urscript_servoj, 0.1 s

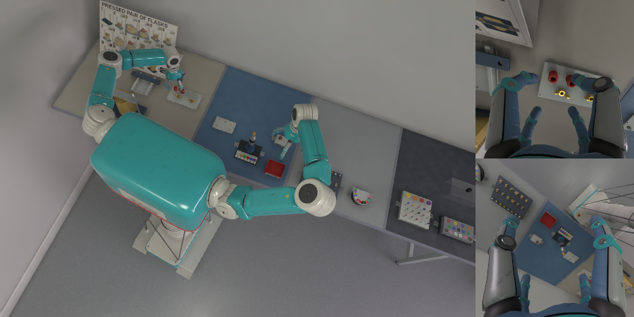R joints -16 134 30 112 -47 81 122, 338 -363 1281, 0 0 -100, 0 100 0, 126, tips 0 -73 123, 72 0 123, 0 72 123, -72 0 123. L joints 64 48 -77 71 -96 71 14, 532 302 931, -1 -1 -100, 93 -37 0, 69, tips 0 41 123, 41 0 123, 0 -41 123, -41 0 123. Torso joints 585. Base. Camera -293 -350 2419, 38 10 -92, 47 -88 10
servoj([-0.2816, 2.3436, 0.5309, 1.9579, -0.8208, 1.4196, 2.1359]) # right
rq_move(0) # right
set_thumb([0.000, -0.073, 0.123]) # right
set_index([0.072, 0.000, 0.123]) # right
set_middle([0.000, 0.072, 0.123]) # right
set_ring([-0.072, 0.000, 0.123]) # right
servoj([1.1229, 0.8323, -1.3517, 1.2411, -1.6777, 1.2449, 0.2520]) # left
rq_move(116) # left
set_thumb([0.000, 0.041, 0.123]) # left
set_index([0.041, 0.000, 0.123]) # left
set_middle([0.000, -0.041, 0.123]) # left
set_ring([-0.041, 0.000, 0.123]) # left
set_torso([0.585])
set_base([0.000, 0.000, 0.0000])

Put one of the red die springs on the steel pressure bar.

servoj([1.1212, 0.8253, -1.3537, 1.2244, -1.6760, 1.2410, 0.1895]) # left
rq_move(123) # left
set_thumb([0.000, 0.038, 0.123]) # left
set_index([0.038, 0.000, 0.123]) # left
set_middle([0.000, -0.037, 0.123]) # left
set_ring([-0.037, 0.000, 0.123]) # left
set_base([0.000, 0.000, 0.0003])
